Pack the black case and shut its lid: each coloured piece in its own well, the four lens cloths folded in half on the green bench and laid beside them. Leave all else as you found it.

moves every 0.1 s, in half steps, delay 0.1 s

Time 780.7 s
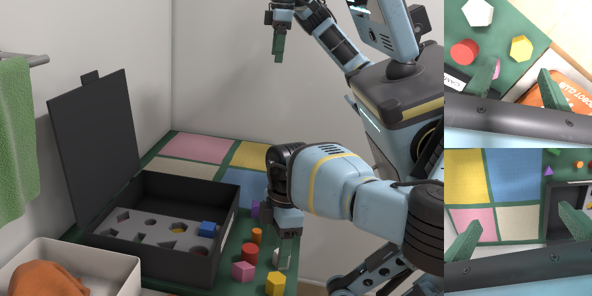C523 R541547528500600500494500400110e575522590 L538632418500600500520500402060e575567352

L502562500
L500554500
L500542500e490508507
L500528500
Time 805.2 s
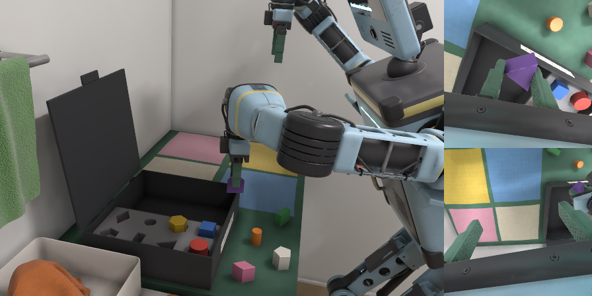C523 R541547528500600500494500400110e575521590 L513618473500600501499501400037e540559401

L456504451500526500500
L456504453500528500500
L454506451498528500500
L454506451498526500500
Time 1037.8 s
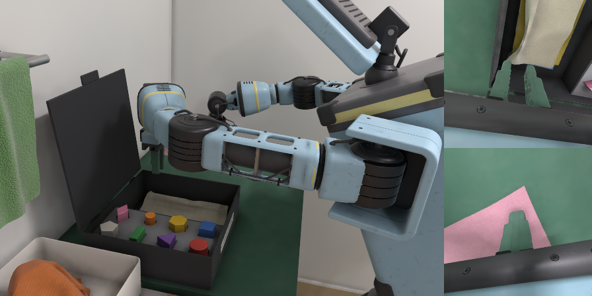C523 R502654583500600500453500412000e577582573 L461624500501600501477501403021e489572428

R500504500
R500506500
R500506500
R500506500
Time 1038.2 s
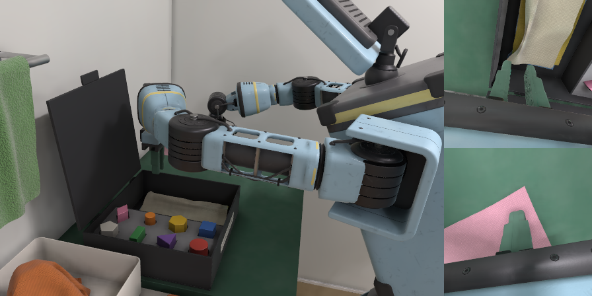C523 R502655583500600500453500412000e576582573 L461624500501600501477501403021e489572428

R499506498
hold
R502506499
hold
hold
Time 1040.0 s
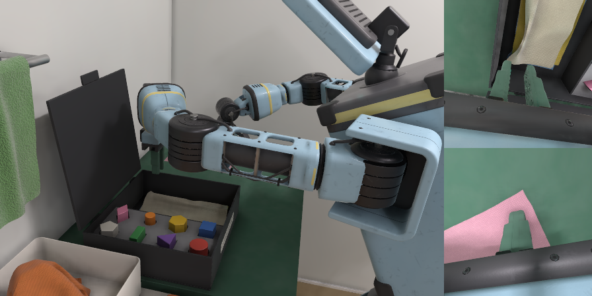C523 R512655567499600501454500411000e585580581 L461624500501600501477501403021e489572428

R524506462
R524506462
R524506462
R524506462
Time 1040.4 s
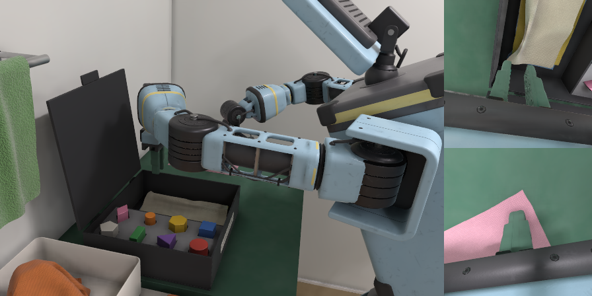C523 R516655560499600501454500411000e587579582 L461624500501600501477501403021e489572428

R525506461
R525506461
R524506462499498498500
R524506462
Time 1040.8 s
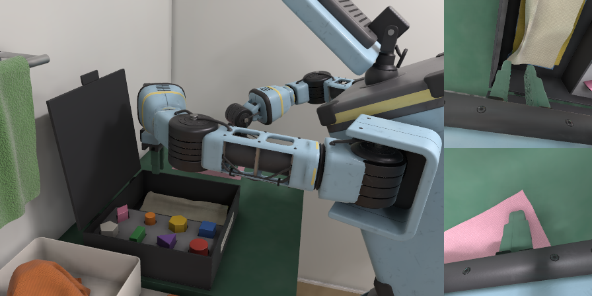C523 R521655552499600501454500411000e588579583 L461624500501600501477501403021e489572428

R525506461
R525506461
R525506461
R524506462
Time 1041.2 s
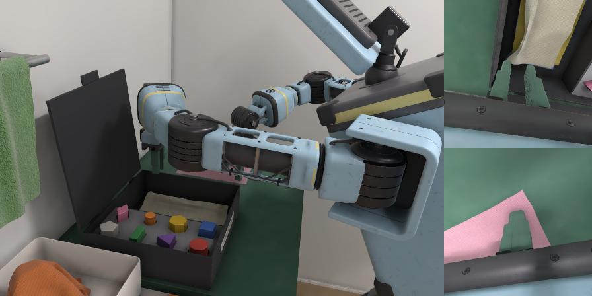C523 R525655545499600501455501411000e588579583 L461624500501600501477501403021e489572428

R524506462
R525506461
R525506461
R525506461
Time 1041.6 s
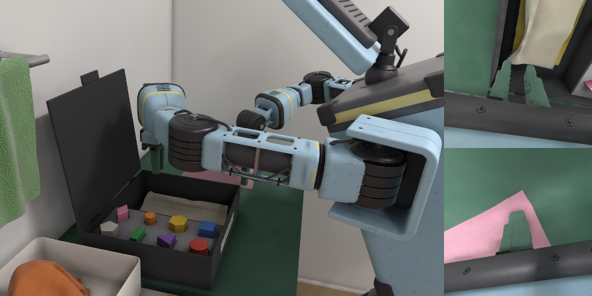C523 R530655538499600501455501411000e588580583 L461624500501600501477501403021e489572428

R524506459497498499500
R525506461
R525504461
R525506461
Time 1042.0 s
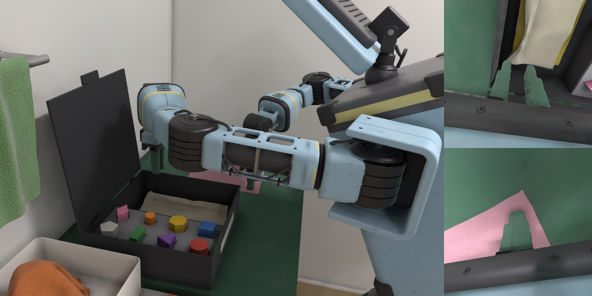C523 R534655530499600500455500411000e587580582 L461624500501600501477501403021e489572428

R523506460499500498500
R524504462
R525504461
R525504461
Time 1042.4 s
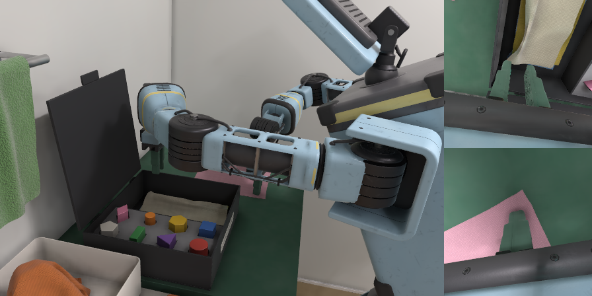C523 R539655523500600500455500411000e585581581 L461624500501600501477501403021e489572428

R524504462499498498500
R524504462
R524504462
R525504461
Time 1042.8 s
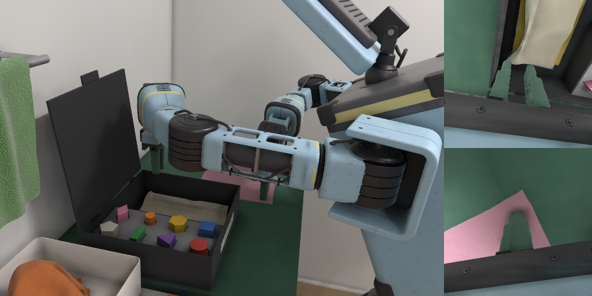C523 R543655515500600500456500410000e582582578 L461624500501600501477501403021e489572428

R524504462
R524504462
R524504462
R525504461
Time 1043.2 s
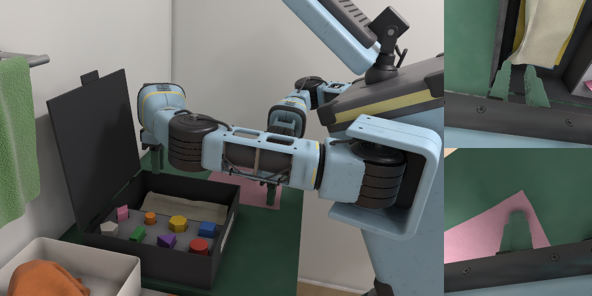C523 R548655508500600500456500410000e579584575 L461624500501600501477501403021e489572428

R523504464
R520504468
R514504475
R513504480
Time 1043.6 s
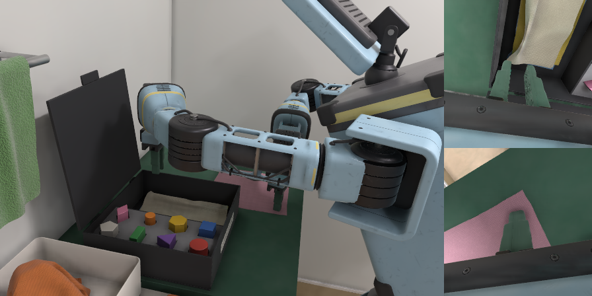C523 R552655501500600500456500410000e576585572 L461624500501600501477501403021e489572428

hold
hold
hold
R504500498499498498500 L508500507
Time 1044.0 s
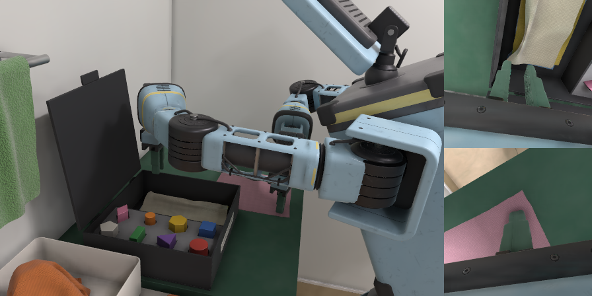C523 R553655500500600500456500410000e575585571 L461624500501600501477501403021e489572428

R504496498 L516500514
R502488499 L525498523
R499482503500498500540 L530498530499498503500
R500482509498496501540 L534498532e508492530
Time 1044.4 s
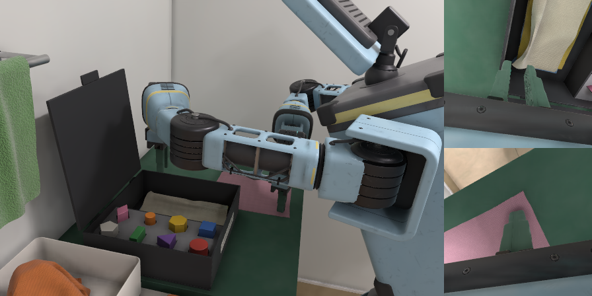C523 R553652500501600500457500410001e575584572 L466624505500600500478500402021e490572432

R502486513498496501540 L535498534e510492529
R502490517500494500540 L536498536e511496528
R503492519500494500530 L537500535500500500539e512498530
R502494521500494500500 L538504532
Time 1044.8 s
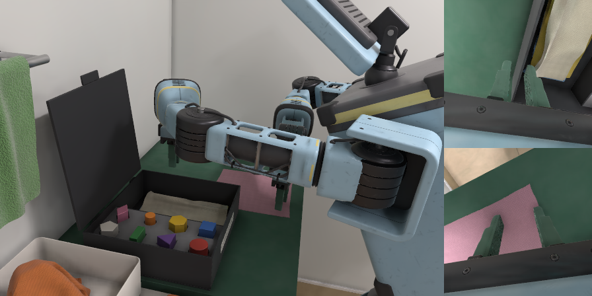C523 R553650503500600499461500408059e578582575 L473624512499600500478500402022e493571438

R502496521500494500500 L541510529
R501498520500494500500 L542514526
R502498521500494500500 L539518521
R502498521502494499500 L541520520
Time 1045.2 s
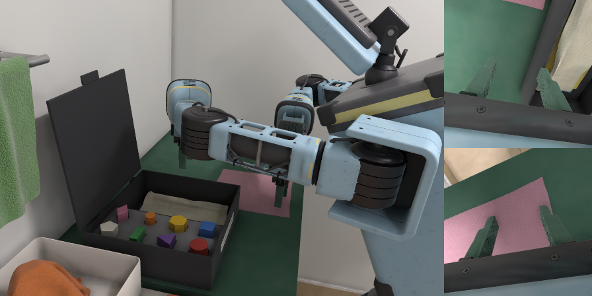C523 R554649507500600499465499406060e581581578 L482627518499600500478500402060e495572442

R502498521502494499500 L543520519
R503498521500494500500 L544520521
R503500521500494500500 L544520521
R502502521500494500500 L541520520e511504517
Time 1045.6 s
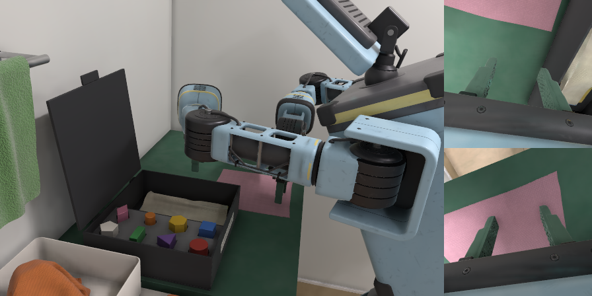C523 R554649512500600500469500405060e585580581 L491631523499600500478500402060e496575446

R502502521500494500500 L543520519
R502502521500494500500 L541520520
R502502521 L543520519
R502502521500496500500 L540522518
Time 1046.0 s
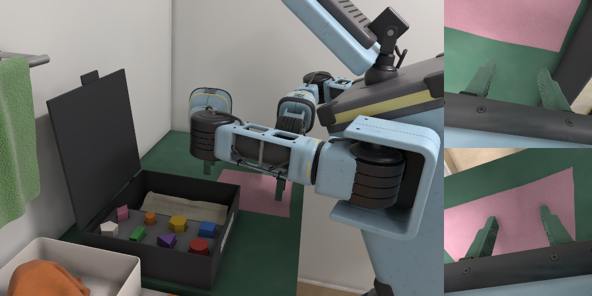C523 R555649517500600500473500404060e589580584 L500635527499600500478500402060e499576450

R501504520500496500500 L540524518
R501504520500496500500 L537530517
R503504521500496500500 L534534515
R503506521500496500500 L531536514
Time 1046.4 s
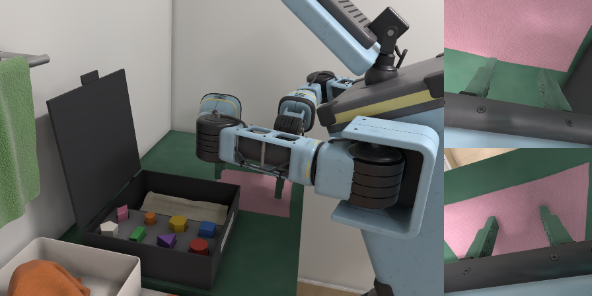C523 R555650521501600499476500403060e593579586 L508642531499600500478499402060e502580455

R501508520500496500500 L531536514
R501510515 L526536512
R501512511 L520534508e511512508
R500512504 L511528504
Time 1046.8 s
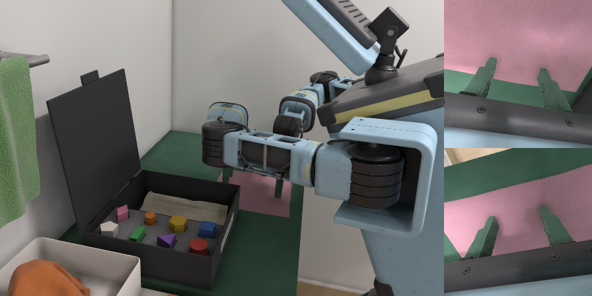C523 R555652524501600499478499402060e595580587 L514649533500600499478499402060e505584458

R500508500 L503520501
L502512499
R500502500
hold
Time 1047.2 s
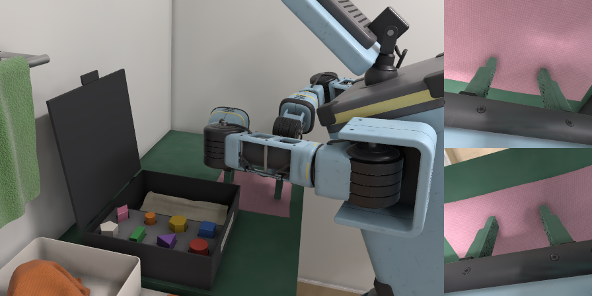C523 R555653524501600499478499402060e595581587 L514652533500600500479499402060e506585458

hold
hold
R500502500 L498502501
R500504500 L498506501
R500506500 L500508500
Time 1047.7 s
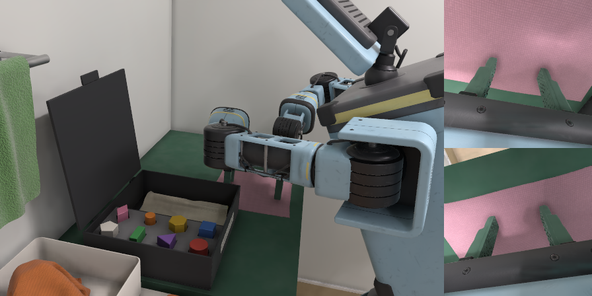C523 R555654524501600499478499402060e595581587 L514653533500600500479499402060e506586458

R500506500 L502506499
R500506500 L500506500
R500506500 L500508500
hold
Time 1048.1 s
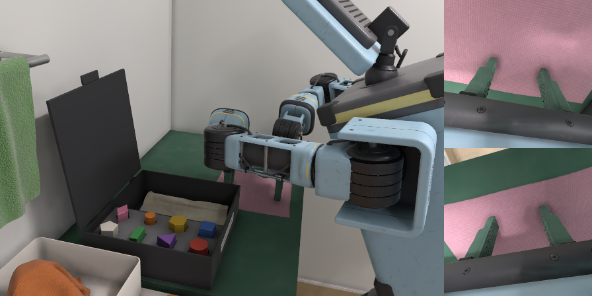C523 R555655524500600500478500402060e595582587 L514653533500600500479500402059e506586458

hold
hold
R500504500500500500500 L500506500500500500500
hold
hold
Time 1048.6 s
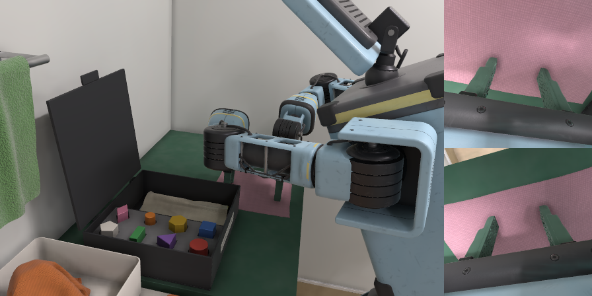C523 R555655524500600500478500402060e595582587 L514653533500600501479500402059e506586458

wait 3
R500506500
hold
hold
R500504500499500498490 L500506500500502500491
R500504500500500500490
L500506500498500501490
R500506500
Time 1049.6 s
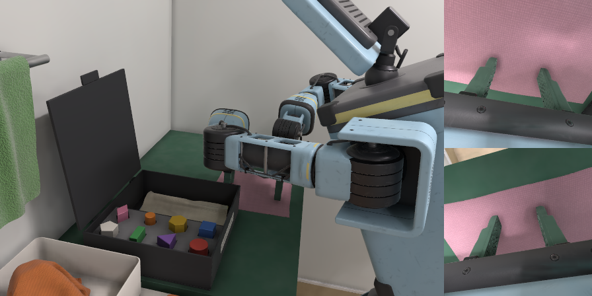C523 R555655524500600500478500402051e595582587 L514653533500600501478500402059e506586458

hold
hold
hold
hold
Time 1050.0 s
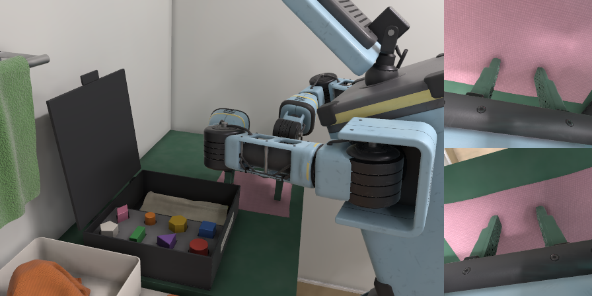C523 R555655524500600500478500402051e595582587 L514653534499600501478500402050e506586458

R500504500499500498491 L499508498500500500493
hold
hold
R500506500 L499506498
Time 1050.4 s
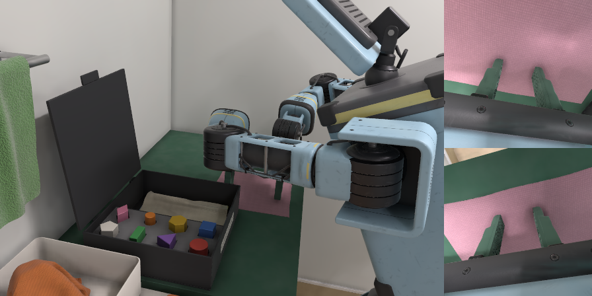C523 R555655524501600500478500402043e595582587 L514653534500600501478501402044e506586458

R500506500500500500492 L499506498498500501490
L499506498500500500490
hold
hold
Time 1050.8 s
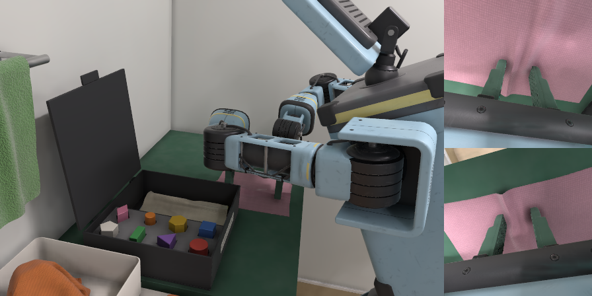C523 R555655524501600500478500402036e595582587 L514653533500600501478501402034e505586458

R501504502500500500490 L499508498497500499493
R501504502500500500490
R501506502 L500506500500500500500
hold
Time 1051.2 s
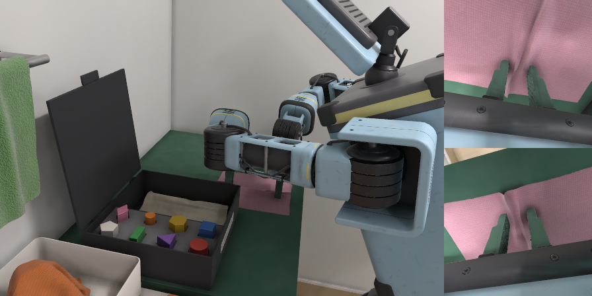C523 R555655524500600500478500402027e595582587 L514653533500600501478501402027e506586458

R500506500500500500492 L499506498500500500491
hold
L498508501
hold
R501506502499500498490 L498506501498500501491
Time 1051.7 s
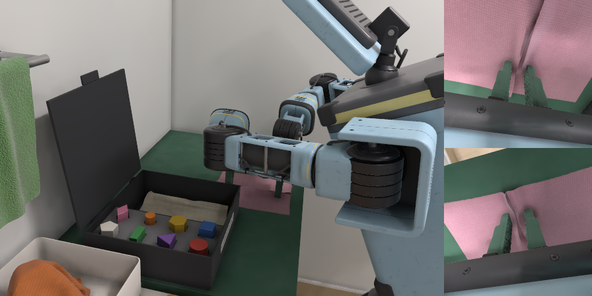C523 R555655524500600500478500402020e595582587 L514653533500600501478501402019e506586458

R501506502499500498490
hold
L499508498
R500504500500500500495 L499508498500500500495
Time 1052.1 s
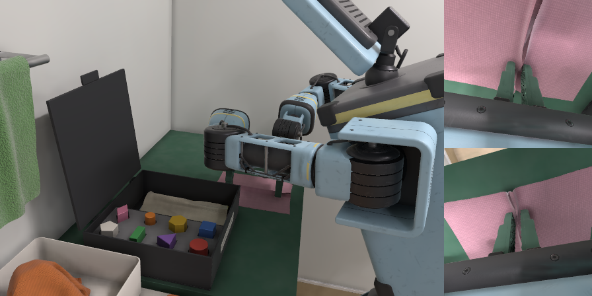C523 R555655524501600500478500402010e595582587 L514653533500600500478500402011e506586458

R501506502500500500495 L499506498500500500495
hold
hold
L497508499
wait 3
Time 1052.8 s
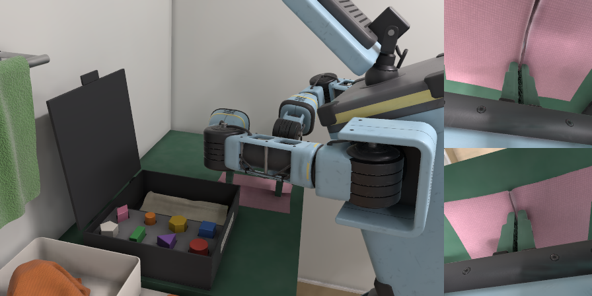C523 R555655524500600500478500402003e595582587 L514653533500600501478500402003e506586458

L497506499
hold
hold
hold
L497508499
hold
hold
L497506499
hold
hold
hold
L497508499
hold
hold
L497506499
hold
hold
hold
L497508499
hold
hold
L497506499
hold
hold
hold
L497508499
hold
hold
L497506499
hold
hold
hold
L497508499
hold
hold
L497506499
hold
hold
hold
L497508499
hold
hold
L497506499
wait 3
R502498499 L498500496
R501490497 L498492496
R500480496 L497480495
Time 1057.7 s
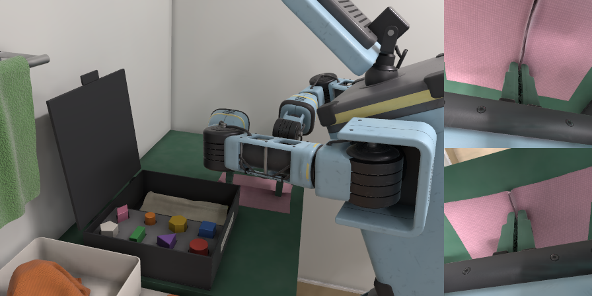C523 R555654524501600500478500402003e595581587 L514653533500600500478500402003e505586457

R500472491 L498470492
R500468487 L498468487
R498468483 L498470483499500498500
R497470481 L497472481
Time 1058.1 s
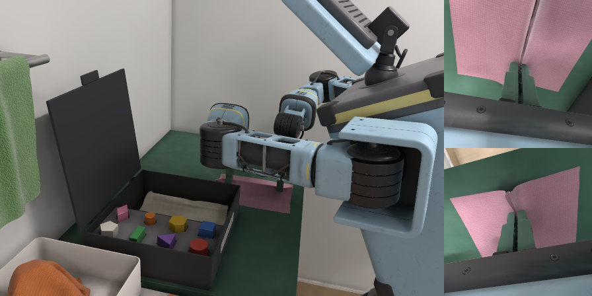C523 R555647522501600500478500402003e593578586 L514646530500600500478500402003e503583455

R498472479 L497472479
R497472477 L496472478
R497472477 L496474478
R497472477 L496474478
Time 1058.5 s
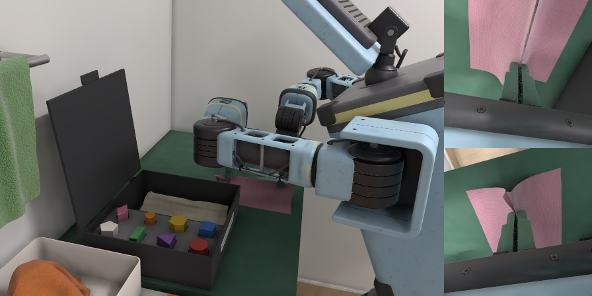C523 R554641517500600500478500402003e589575584 L513640526500600500478500402003e499580450

R500474478 L497472477
R497474477 L497472477e486478480
R497472477 L496474478
R497472477 L496474478
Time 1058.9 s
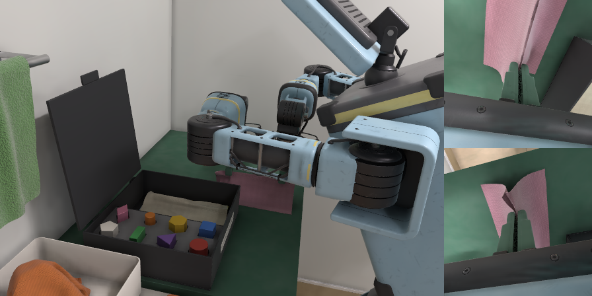C523 R554635512500600500478500402003e585572581 L513634521500600500478500403003e496576446

R497474477 L498474479
R498476479 L497474479
R500478482e484482486 L496478482
R500484487e488484488 L497484486
